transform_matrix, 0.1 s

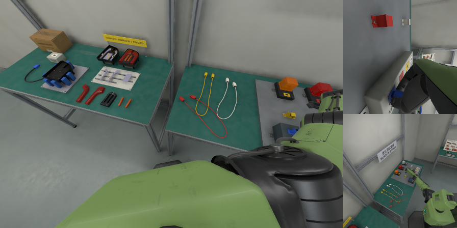R 109 -776 57, -73 28 -63, -31 -95 -7, 7, tips 19 31 124, 17 61 126, 7 45 63, -10 43 56. Base. Camera 115 -12 575, 48 -9 -87, -18 -98 0
matrix: 0.613 -0.312 -0.726 0.109 -0.145 -0.947 0.285 -0.776 -0.776 -0.069 -0.626 0.057; gripper: 0.007; thumb: 0.019 0.031 0.124; index: 0.017 0.061 0.126; middle: 0.007 0.045 0.063; ring: -0.010 0.043 0.056
base: 0.000 0.000 0.000

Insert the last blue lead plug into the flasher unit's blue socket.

matrix: 0.605 -0.325 -0.727 0.108 -0.152 -0.943 0.296 -0.775 -0.782 -0.068 -0.620 0.064; gripper: 0.010; thumb: 0.019 0.028 0.124; index: 0.016 0.063 0.126
base: 0.000 0.000 0.001
